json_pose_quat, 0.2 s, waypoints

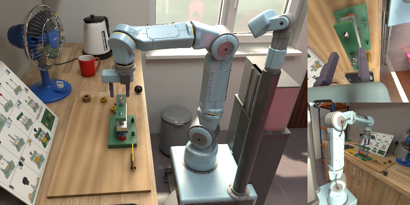R 382 64 169, 1 0 -100, -100 -2 -1, 42. Base. Camera 358 889 664, -8 -84 -54, -100 8 1
{"arm": {"position": [0.382, 0.064, 0.169], "rotation": [0.001, -0.713, 0.701, -0.003], "gripper": 0.042}, "base": [0.000, 0.000, 0.000]}

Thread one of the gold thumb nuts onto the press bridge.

{"arm": {"position": [0.388, 0.042, 0.189], "rotation": [0.001, -0.718, 0.696, -0.002]}}
